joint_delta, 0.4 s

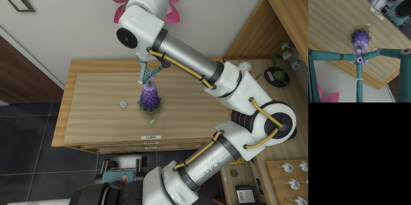R joints 134 57 -92 116 118 -105 -33, 505 -256 1086, 4 0 -100, -10 100 0, 13, tips 0 -13 166, 12 6 167, -11 6 167. Torso joints 242. Base. Camera 169 -247 1587, 40 -4 -91, -5 -100 2

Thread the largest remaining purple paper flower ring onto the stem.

R486508497518487514504487t500501499i498499500m502499499 B500500500
